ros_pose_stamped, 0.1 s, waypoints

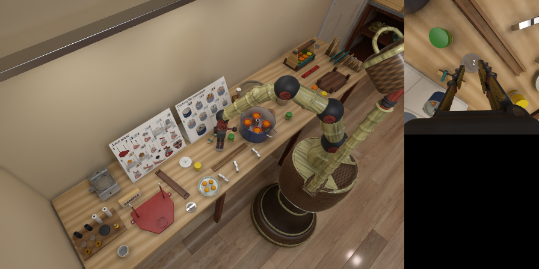R 563 269 59, 0 0 -100, -69 73 0, 37. Base. Camera 4 981 1435, 41 -40 -82, -70 -72 0
pose: {position: {x: 0.5630, y: 0.2694, z: 0.0589}, orientation: {x: -0.371, y: 0.929, z: 0.001, w: 0.002}}
gripper: {position: 0.0369}
base: {forward: 0.0000, left: 0.0000, turn_left: 0.000}

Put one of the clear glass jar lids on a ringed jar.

pose: {position: {x: 0.5633, y: 0.2691, z: 0.0554}, orientation: {x: -0.371, y: 0.929, z: 0.001, w: 0.002}}
base: {forward: 0.0002, left: 0.0002, turn_left: 0.000}
